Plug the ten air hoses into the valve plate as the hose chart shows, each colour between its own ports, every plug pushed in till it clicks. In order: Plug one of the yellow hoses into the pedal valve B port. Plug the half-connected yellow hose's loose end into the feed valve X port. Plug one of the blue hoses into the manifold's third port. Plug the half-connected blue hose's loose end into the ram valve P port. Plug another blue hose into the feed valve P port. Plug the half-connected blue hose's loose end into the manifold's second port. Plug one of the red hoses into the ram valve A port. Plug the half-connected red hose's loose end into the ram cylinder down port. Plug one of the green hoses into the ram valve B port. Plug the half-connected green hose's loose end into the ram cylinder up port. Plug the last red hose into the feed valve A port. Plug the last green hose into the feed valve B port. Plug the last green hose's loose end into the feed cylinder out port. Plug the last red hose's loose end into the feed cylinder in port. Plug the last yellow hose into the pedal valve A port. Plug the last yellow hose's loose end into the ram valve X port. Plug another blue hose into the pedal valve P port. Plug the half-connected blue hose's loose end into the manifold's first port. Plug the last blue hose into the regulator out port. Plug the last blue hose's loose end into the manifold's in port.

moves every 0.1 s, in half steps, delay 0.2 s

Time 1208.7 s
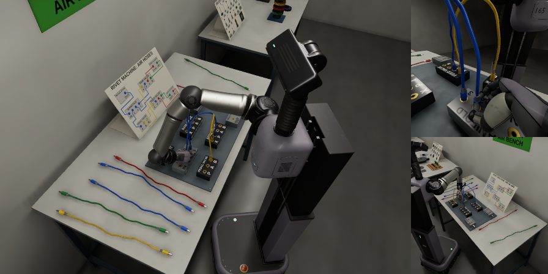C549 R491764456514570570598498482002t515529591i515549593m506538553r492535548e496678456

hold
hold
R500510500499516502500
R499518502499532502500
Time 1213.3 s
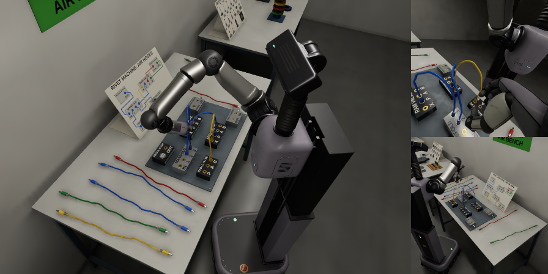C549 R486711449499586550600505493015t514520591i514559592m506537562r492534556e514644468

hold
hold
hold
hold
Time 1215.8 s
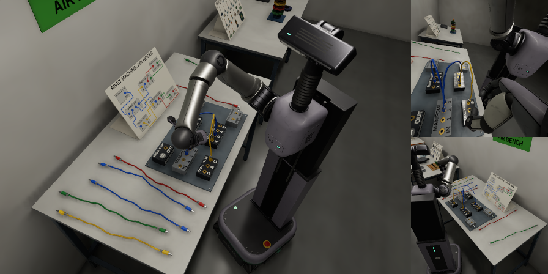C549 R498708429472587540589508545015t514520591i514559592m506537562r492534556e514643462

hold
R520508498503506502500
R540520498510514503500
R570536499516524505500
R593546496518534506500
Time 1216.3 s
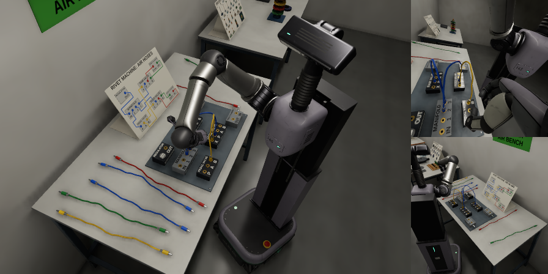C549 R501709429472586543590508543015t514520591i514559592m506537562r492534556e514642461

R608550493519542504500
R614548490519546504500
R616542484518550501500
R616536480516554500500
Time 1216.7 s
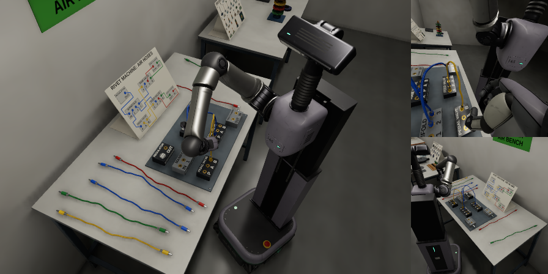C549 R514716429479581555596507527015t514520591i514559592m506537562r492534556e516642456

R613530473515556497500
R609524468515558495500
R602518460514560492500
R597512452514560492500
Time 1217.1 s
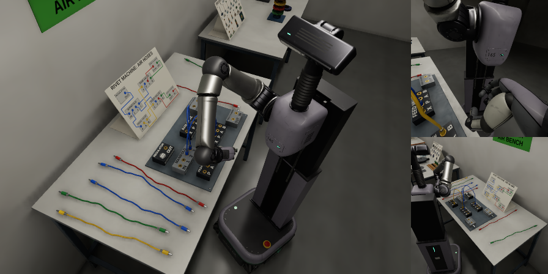C549 R534722426497575566600506498015t514520591i514559592m506537562r492534556e516644451

R591508447515562490500
R585502441515562490500
R576498433516564488500
R567496428516564488500
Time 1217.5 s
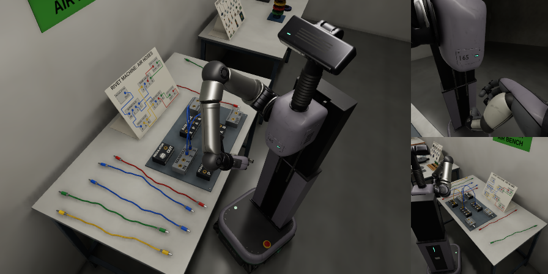C549 R550724419523568569594503465015t514520591i514559592m506537562r492534556e516646448

R557494422517564487500
R547492419518564485500
R539490414518564485500e492516491
R529490410518564485500e492516493
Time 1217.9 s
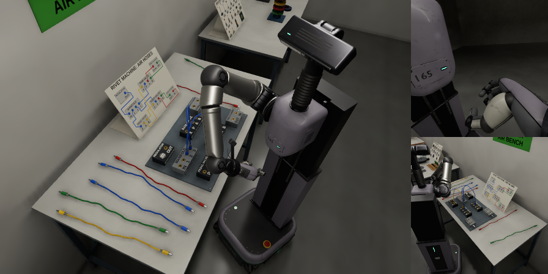C549 R562723407552559562576503435015t514520591i514559592m506537562r492534556e514649446

R518490409518564485500e492516493
R509490408519564483500
R499492407521564484500
R489494408521564484500
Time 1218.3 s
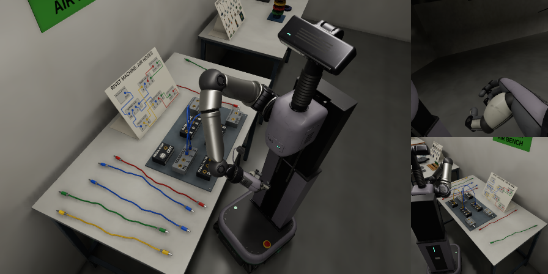C549 R568721390578546542544507411015t514520591i514559592m506537562r492534556e513651445

R481496410521564484500
R472498412521564484500
R464500414522562483500
R456504417523562484500
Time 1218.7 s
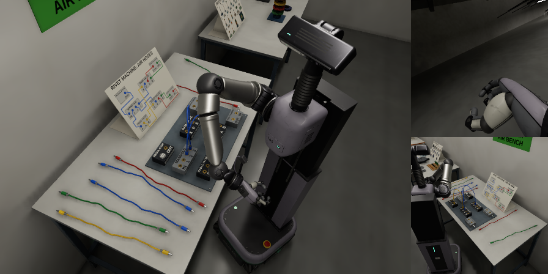C549 R566720376591536520515515402015t514520591i514559592m506537562r492534556e511655444

R449508421524560482500
R444512426525560485500
R437516433526560483500e487524502
R433520440526560483500e486524504
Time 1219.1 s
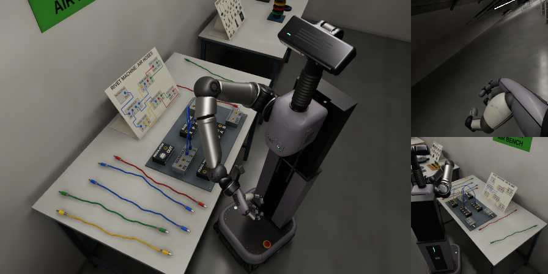C549 R559721361596525491484528406015t514520591i514559592m506537562r492534556e509659444

R427524446526560483500
R426526452526558483500
R423530457528558484500
R423534465529556482500
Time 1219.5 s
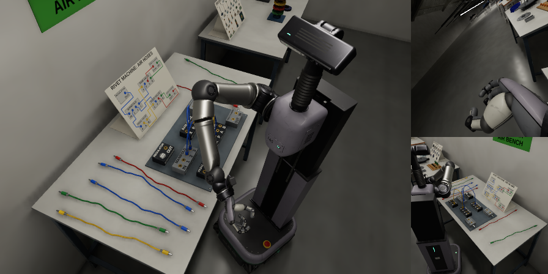C549 R547724350590519462457545421015t514520591i514559592m506537562r492534556e506663445

R420538474532556481500
R420542483532556481500
R414544492533556482500
R415548499533556482500
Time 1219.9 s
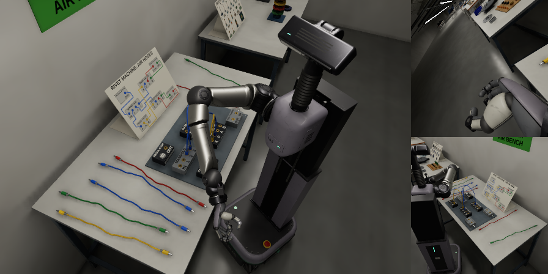C549 R532731343574520436441564451015t514520591i514559592m506537562r492534556e501677450

R421550505534554481500
R427554511535552479500
R431554520537552480500
R436556527538550478500
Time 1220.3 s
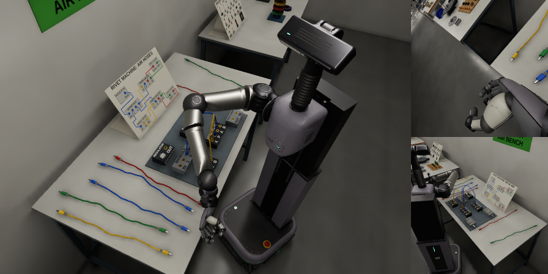C549 R519739343557526422438576480015t514520591i514559592m506537562r492534556e499684451

R442556536539550476500
R446556541539548476500
R453556549542546476500
R462550550540542475500
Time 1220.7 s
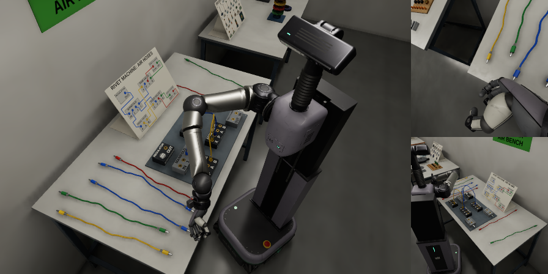C549 R508749348537537415448584515015t514520591i514559592m506537562r492534556e499684450

R475536539530530480500
hold
R499506506506506497500
hold
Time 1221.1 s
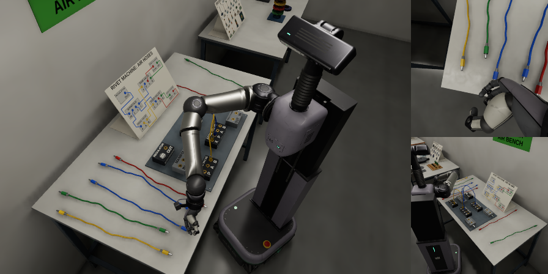C549 R500757355524551417466584542015t514520591i514559592m506537562r492534556e500685450

R503498499
hold
R497506512507506495500
R491522532522520485500
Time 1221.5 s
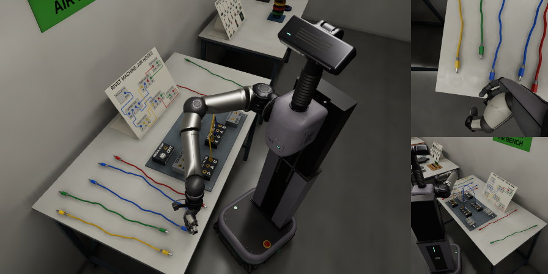C549 R500757355523552418467584544015t514520591i514559592m506537562r492534556e500685449

R488536553535532476500
R490542566543538470500
R496538570546538464500
R504532572546536460500
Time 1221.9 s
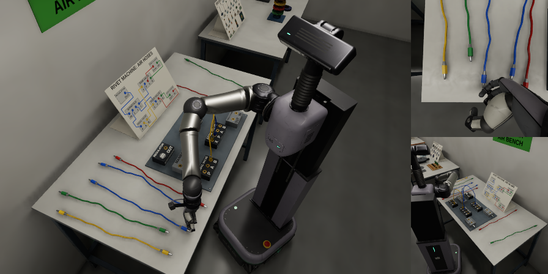C549 R498762363518562424483578560015t514520591i514559592m506537562r492534556e500686449

R511526573546534457500
R518518573545532454500
R523510571546528453500
R528500567544526449500
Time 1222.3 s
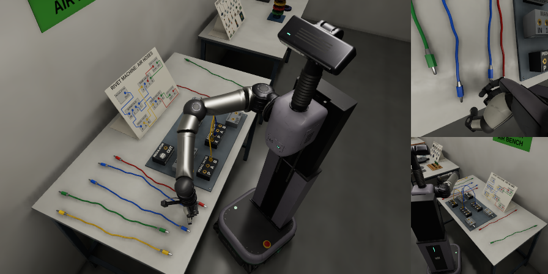C549 R499768375520576438514560579015t514520591i514559592m506537562r492534556e499690450

R532492565542522448500
R532482560539520444500
R531476555534516446500
R527472546529514450500
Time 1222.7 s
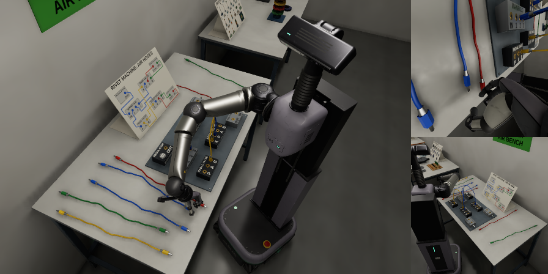C549 R504768387536581454540531586015t514520591i514559592m506537562r492534556e499694451

R522472538523510456500
R517474531518508462500
R511480520512504472500
hold
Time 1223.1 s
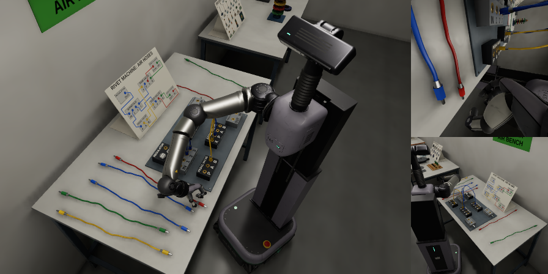C549 R509763394555575462551506586015t514520591i514559592m506537562r492534556e499697451

R505494503
hold
hold
hold
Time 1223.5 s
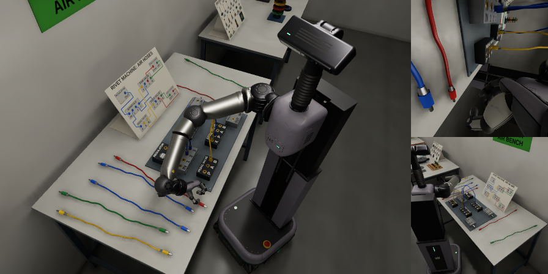C549 R509762396560572464552500585015t514520591i514559592m506537562r492534556e500698451

R503522499500498500500
R504542500500496500500
R504560500500492500500
R504560500
R503556499500494500500
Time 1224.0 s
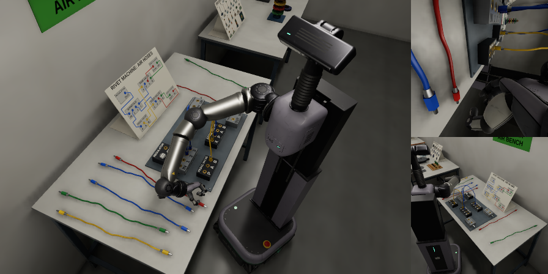C549 R510768396561571465550500587015t514520591i514559592m506537562r492534556e501701449

R502548501
R503538499
R503528499
R503516499
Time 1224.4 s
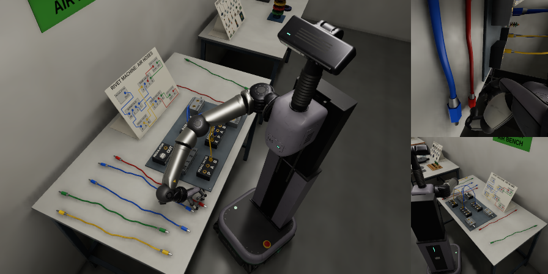C549 R510776396562571467548500588015t514520591i514559592m506537562r492534556e504707445

hold
hold
hold
R503500499t501505500i501495500
R503496499
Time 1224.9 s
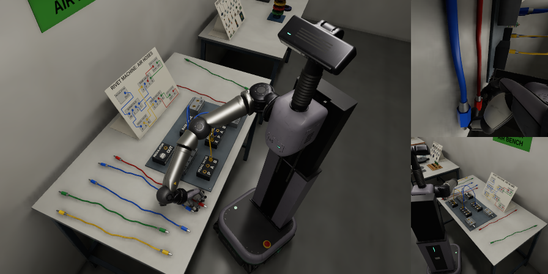C549 R510777396562571466548500588015t514520590i514559591m506537562r492534556e504708444

hold
Ri501495500
Ri500495500
Rt500501500i500495500
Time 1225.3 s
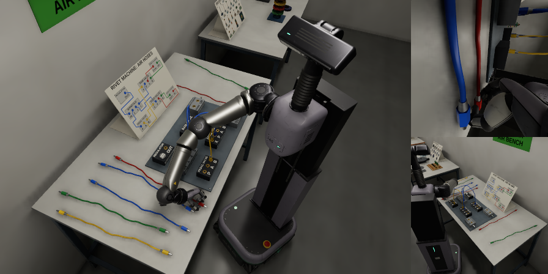C549 R510777396561571467548500588008t514525590i515554592m506537562r492534556e504708444

Rt500502500i500495500
R502498501t500503499i501496498
Rt502514492i503487491m500500498r500500498
Rt503523485i505480483m500500497
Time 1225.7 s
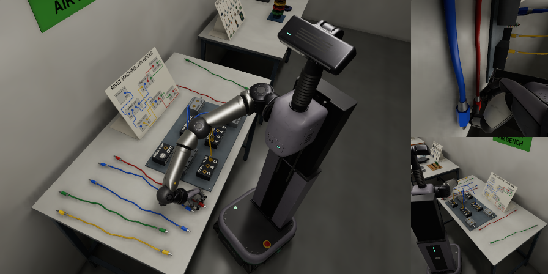C549 R510777396561571467548500588005t514525591i515549592m506537562r492534556e504708444

Rt504525483i506478482r500500497
Rt503524485i505478484m500500497
Rt502520489i504481488r500500498
Rt500515492i503485491m500500497r500500498
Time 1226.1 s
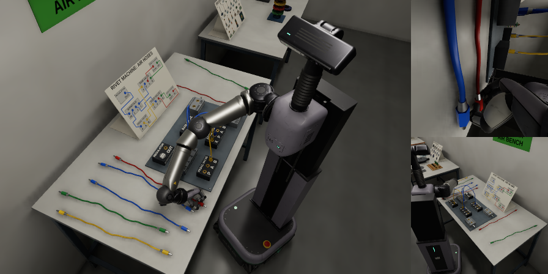C549 R510777396561571467548500588001t516528589i515548591m506537559r492534553e504708445

Rt499511495i502488493r500500498
R503488499m500500497r500500498
R503468499t500511494r500500498
R501446498492500507500
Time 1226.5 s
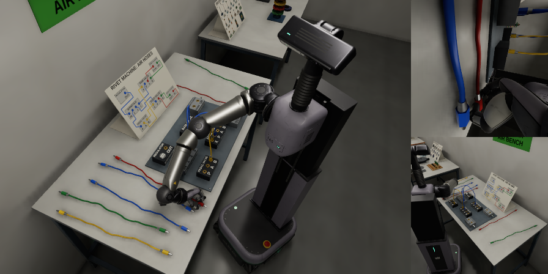C549 R510777396561571467548500588002t515528590i517548592m506537556r492534550e504707445

R500430500478500515500m500501498r500501498
R502428501461500524500t502513493i500487491
R502436504448502530500t502515491i501485489
R503446502441502533500t503518489i502482487r500501499
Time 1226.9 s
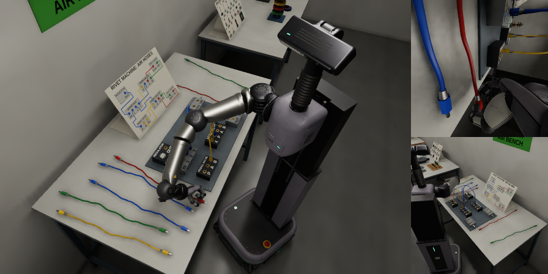C549 R509767396557572459548512587002t514528590i518548592m506538553r492535548e499699453

R502454501438502535500t503520487i503480485
R502460501438500535500t504522485i505479482
R500462500437500537500t504524483i506477480
R500462500437500537500
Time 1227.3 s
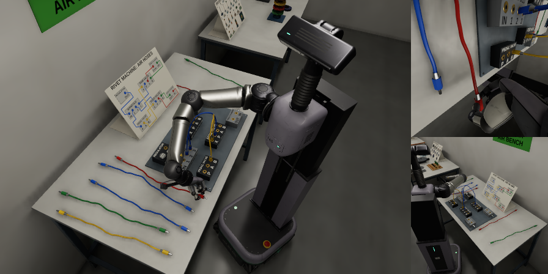C549 R509759395542563435542549576002t516529589i515548591m506538553r492536547e496691472

R501464498438502535500
R499462497438502535500t501523484
R499462497438502535500
R497454498438502535500
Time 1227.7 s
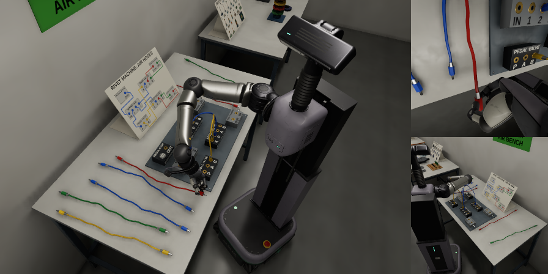C549 R508753394530544415529581552001t518529589i515548591m506538553r492536547e498690489

R495446497441504533500t501522486i506478482
R489424496451506529500t500518489i505481485m500500499r500501499
R484400491467508520500t499514493i504484489
R478376487481512512500t498509496i503488493
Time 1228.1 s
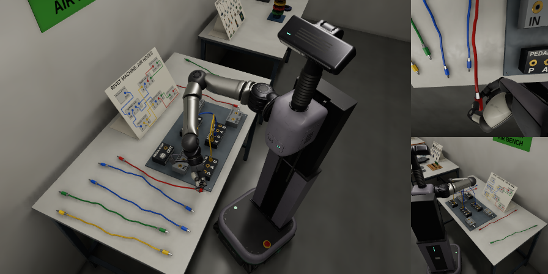C549 R506743394522518404512597521001t517529589i515548591m506538553r492536547e503690501

R474364485493514505500
R472360484497516501500i503488492
R471358483500518500500e499470497
R473360479500520500500e496462486
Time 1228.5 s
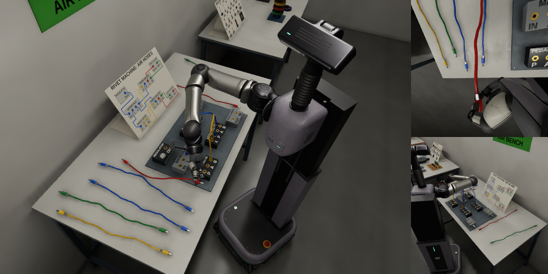C549 R502722392514511402508599512002t516528590i515548591m506538552r492537546e505685505

R476360474500522500500e492460477
R482364471500526500500
R487368467500532500500
R493374464499538502500
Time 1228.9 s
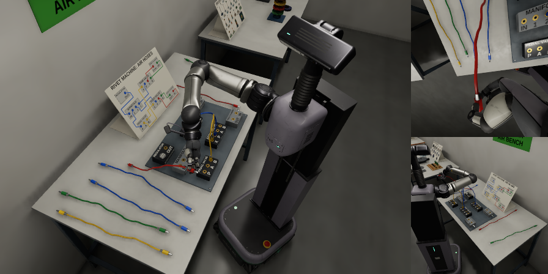C549 R496696387500511401510599511002t516528590i515548591m506538552r492537546e504678501

R500380461499542502500
R506388457499546502500t500513493i503487491m500500501r500499501
R512398456500552500500
R515410458500556500500
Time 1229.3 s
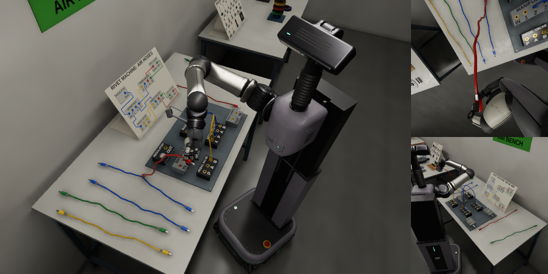C549 R495677381476511403512599509002t516528590i515548591m506538552r492536547e503667493

R519420460500560500500t500511495i503488493
R523430465499564502500
R527442469499568502500
R531456474499570502500
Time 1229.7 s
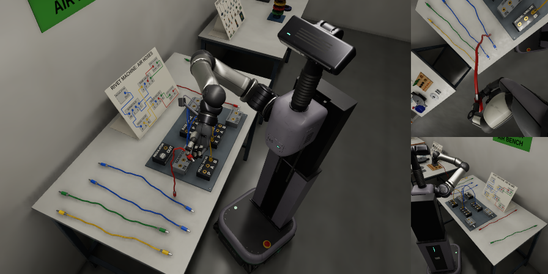C549 R496665376449512415514599505002t516528590i515548591m506538553r492536547e507653480

R533468480500572500500
R538480487500572500500t500513494i503487491e555442409
R542488495500572500500t500512494
R551496516500568500500t499511494i502488492
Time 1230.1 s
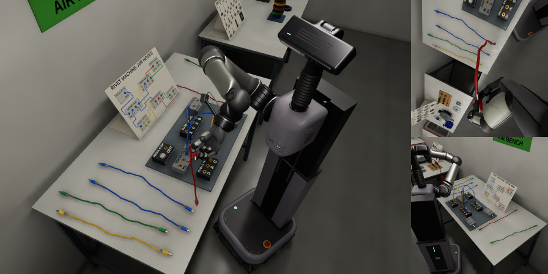C549 R500659373420512442515599499002t516528590i515548591m506538553r492536547e515641466

R560498544500560500500
R563498571500546500500t500513494i502487491
R559498590500530500500t501515492i501485489
R549500586500518500500t503517491i502483487
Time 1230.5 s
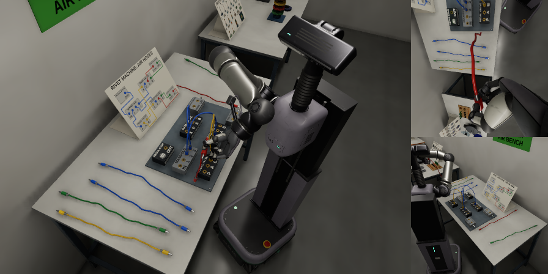C549 R510658381404511476513599494002t514528589i517548591m506538553r492536547e523635458

R541500565500512500500t503520488i504480484
R531500539501508498500t503522486i505479482
R519500516t503524484i506477479
hold
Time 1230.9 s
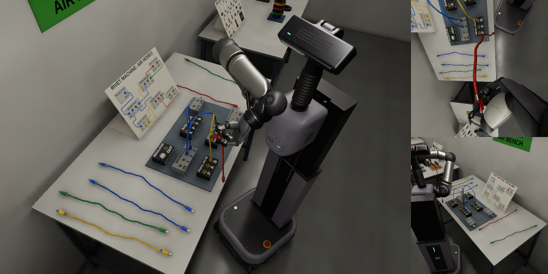C549 R516658392402511482512599493002t515529589i515548591m506538553r492536547e525632465

Rt503522486i506478481
Rt502518490i505481485m500500499r500501499
Rt501514493i504484488
R503498499t500509496i503488492
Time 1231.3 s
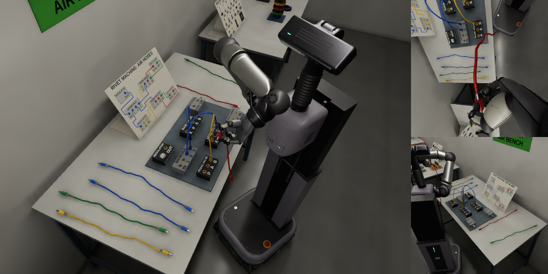C549 R516658393402512483513599493001t515529589i515548591m506538553r492536547e526632465

hold
hold
Rt500511495
Rm500500501 B498499500
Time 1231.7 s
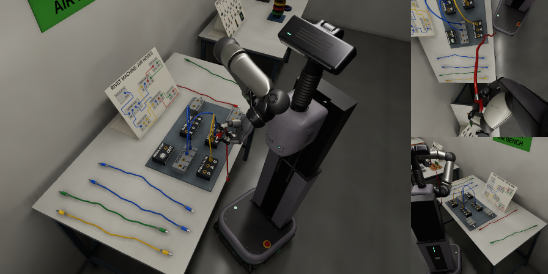C549 R517658393402512483513599493002t515528590i515548591m506538552r492537546e526632465

Rt500514493i503486490r500499501 B493496500
Rt501516491i504483487 B484490500
B475485500
Rt500512495i503487491m500500499 B467480500
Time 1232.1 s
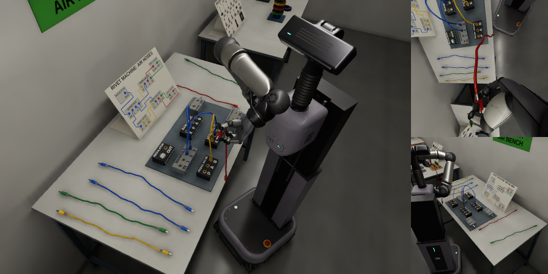C549 R517659394402512483513599493002t515528589i516548591m506538553r492536547e527632468

Rt500511496i503488492 B460476500
B454471500
Rt500511495 B449468499
B444466499
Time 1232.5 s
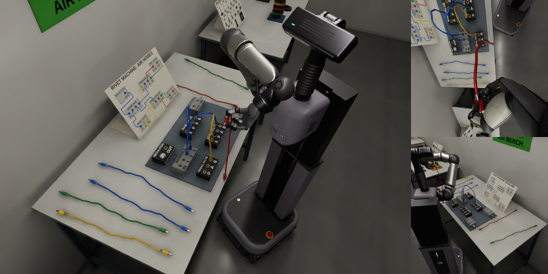C549 R525658412402512483513599493002t515528590i515548591m506538552r492536547e534632485

B441464500
B439463500
B438462500
B439463499
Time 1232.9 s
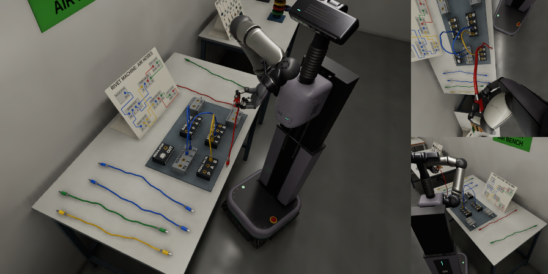C549 R535658439402512483513599493002t515528590i515548591m506538552r492536547e544632511

B441464499
B444466500
B448468500
B454472500
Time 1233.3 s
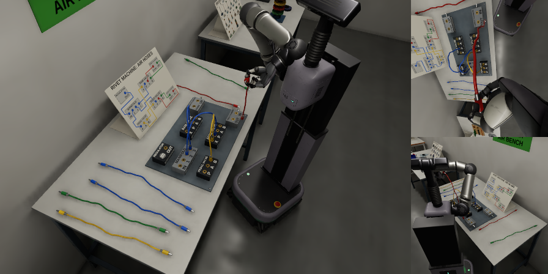C549 R548658469402512483513599493002t515528590i515548591m506538552r492536547e555632538

B460476500
R500502493502502501500 B467480500
B475485500
B484490500
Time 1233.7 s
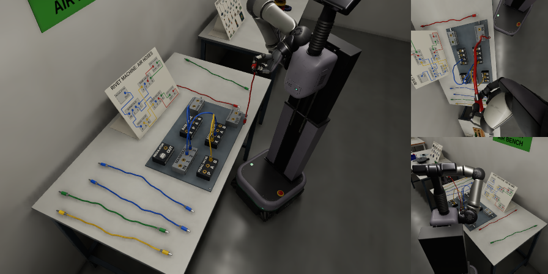C549 R555658487402511483513599493002t515528590i515548591m506538552r492536547e563632557

B492495500
hold
R497500494
hold
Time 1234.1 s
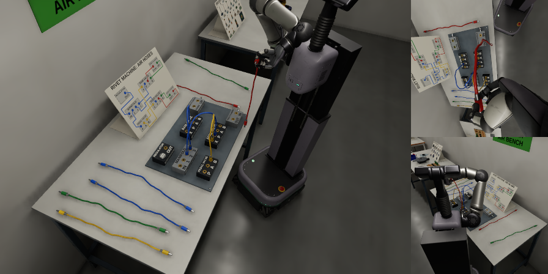C549 R556658490402511484512599493002t515528590i515548591m506538552r492536547e565632561

hold
hold
hold
hold
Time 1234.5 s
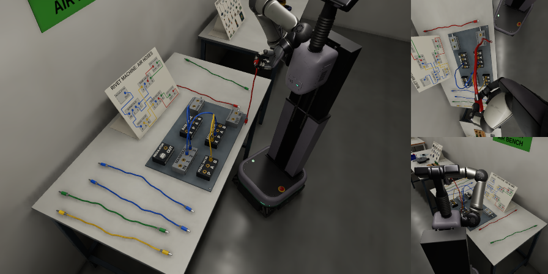C549 R556658490402511484513599493002t515528590i515548591m506538552r492536547e565632561

hold
hold
hold
hold
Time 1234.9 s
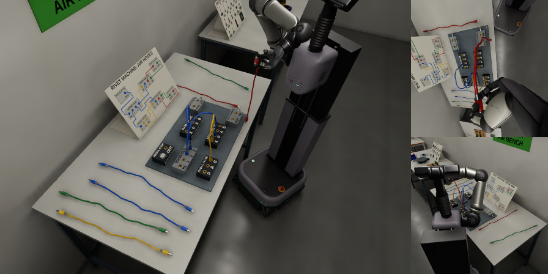C549 R556658489402511484513599493002t515528590i515548591m506538552r492536547e565632561

hold
hold
hold
hold
